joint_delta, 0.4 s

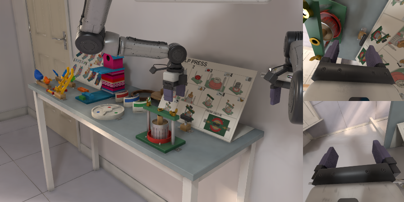R joints -38 2 0 142 0 -105 34, 157 -248 248, -1 -4 -100, 54 84 -4, 94. L joints 26 36 -69 105 38 -82 -48, 354 161 162, -1 0 -100, 94 -34 -1, 72. Torso joints 730. Base. Camera -732 -133 549, 88 32 -34, 34 -94 0

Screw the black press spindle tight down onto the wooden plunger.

R500500500500501500500500 L440399609409432468861500 B500500500
